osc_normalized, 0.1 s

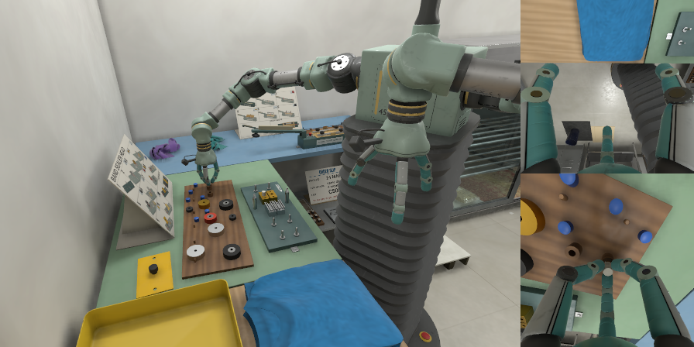R 312 -683 51, 0 0 -100, -71 -70 0, 12, tips 0 -13 147, 13 8 147, -12 7 147. L 436 122 360, 0 0 -100, 0 -100 0, 142, tips 0 82 147, 71 -41 147, -71 -41 147. Base. Camera 971 299 674, -63 -63 -46, -69 72 -4

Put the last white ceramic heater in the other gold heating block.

[0.000, 0.000, 0.000, 0.000, 0.000, 0.000, 1.00, 0.000, 0.024, -0.011, -0.028, -0.014, -0.017, 0.034, -0.025, -0.017, 0.000, 0.000, 0.000, 0.000, 0.000, 0.000, -1.00, 0.000, 0.000, 0.000, 0.000, 0.000, 0.000, 0.000, 0.000, 0.000, 0.000, 0.000, 0.000]
